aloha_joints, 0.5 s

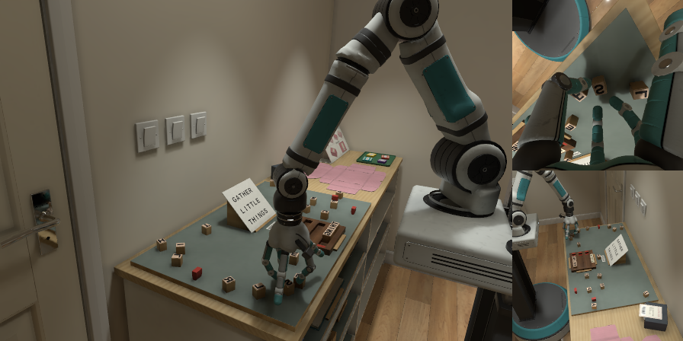R joints -31 26 129 -4 28 41, 396 189 66, -2 -6 -100, 99 -10 -2, 42, tips 0 -29 147, 113 -37 129, 17 23 147, -17 24 147, -110 -35 132. Torso joints 702. Base. Camera 122 889 566, 45 -84 -30, -88 -48 3
[-0.532, 0.457, 2.250, -0.078, 0.483, 0.707, 0.27, 0.000, -0.029, 0.147, 0.113, -0.037, 0.129, 0.017, 0.023, 0.147, -0.017, 0.024, 0.147, -0.110, -0.035, 0.132, 0.702, 0.000, 0.000, 0.000]

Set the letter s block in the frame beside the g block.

[-0.550, 0.474, 2.236, -0.071, 0.477, 0.735, 0.27, 0.000, -0.030, 0.147, 0.113, -0.036, 0.129, 0.017, 0.023, 0.147, -0.017, 0.024, 0.147, -0.114, -0.037, 0.128, 0.702, 0.000, 0.000, 0.000]
